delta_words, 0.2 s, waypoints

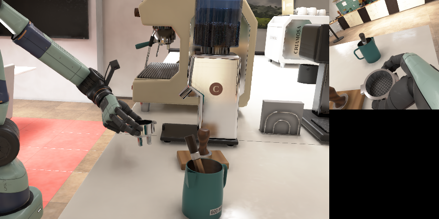R -63 293 888, 84 54 -11, -12 -2 -99, 61, tips 13 9 124, 24 86 125, 7 85 125, -10 41 57, -22 41 51. Camera 409, 1 26 96, 100 -3 0

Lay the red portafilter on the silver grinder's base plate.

R right 13 up 7 away 41 ccw 12 tipleft 1 close 15t508535493i498481498m500483497r500500500l500500499
